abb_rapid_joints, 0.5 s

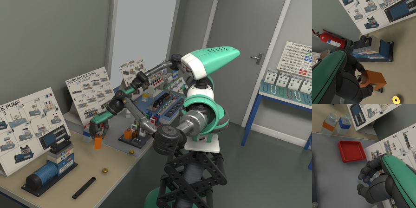R joints 122 58 -118 122 73 -46 40, 488 -124 140, 1 0 -100, 85 52 1, 8, tips 16 37 122, 23 60 124, 6 60 124, -10 41 65, -21 39 58. L joints 97 69 -83 118 53 -95 64, 501 332 182, -10 23 -97, -91 -41 0, 15, tips 15 -25 124, 15 -66 125, 7 -45 63, -10 -43 56, -22 -42 51. Torso joints 227. Base. Camera 192 1348 882, 6 -91 -42, -98 -14 17
T_ROB_R: MoveAbsJ [122.1,57.8,-117.8,121.7,72.8,-46.3,40.3], vmax, fine, tool0;
T_ROB_R: g_MoveTo 8.2;
T_ROB_R: Set_thumb [15.9,37.1,122.4];
T_ROB_R: Set_index [23.2,60.4,124.2];
T_ROB_R: Set_middle [6.2,60.2,123.9];
T_ROB_R: Set_ring [-9.9,40.7,64.9];
T_ROB_R: Set_little [-21.2,39.4,58.4];
T_ROB_L: MoveAbsJ [96.5,69.3,-82.6,117.9,52.7,-94.8,64.3], vmax, fine, tool0;
T_ROB_L: g_MoveTo 15.1;
T_ROB_L: Set_thumb [15.2,-25.5,123.9];
T_ROB_L: Set_index [15.1,-66.4,125.2];
T_ROB_L: Set_middle [6.6,-44.8,63.0];
T_ROB_L: Set_ring [-10.3,-42.9,56.0];
T_ROB_L: Set_little [-22.0,-41.8,51.3];
Set_torso [227.2];
Set_base [0.0,0.0,0.0];

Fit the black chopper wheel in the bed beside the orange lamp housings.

T_ROB_R: MoveAbsJ [117.8,63.8,-114.8,109.4,99.5,-43.5,-7.3], vmax, fine, tool0;
T_ROB_R: g_MoveTo 11.7;
T_ROB_R: Set_thumb [14.6,32.8,124.2];
T_ROB_R: Set_index [23.5,60.4,125.8];
T_ROB_R: Set_middle [6.2,60.8,125.4];
T_ROB_R: Set_ring [-9.9,40.6,66.6];
T_ROB_R: Set_little [-21.5,39.4,60.1];
T_ROB_L: MoveAbsJ [96.6,69.3,-82.6,118.0,52.8,-94.9,64.3], vmax, fine, tool0;
T_ROB_L: g_MoveTo 0.0;
T_ROB_L: Set_thumb [16.5,-46.9,117.1];
T_ROB_L: Set_index [18.4,-45.3,118.2];
T_ROB_L: Set_middle [6.6,-44.8,62.9];
T_ROB_L: Set_ring [-10.6,-42.5,55.6];
T_ROB_L: Set_little [-21.4,-40.9,51.9];
Set_base [0.0,0.1,0.0];
